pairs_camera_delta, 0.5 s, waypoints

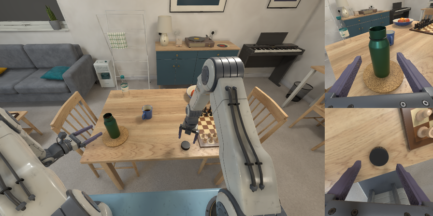R 151 191 795, 0 74 68, 92 27 -29, 80. L -388 130 746, 55 -38 74, 82 39 -42, 80. Camera 763, 0 -74 -67

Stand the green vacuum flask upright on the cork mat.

R: position x=+0 y=+0 z=+0 | L: position x=-5 y=-3 z=-15 rotation rx=+0.0 ry=+0.3 rz=+0.1
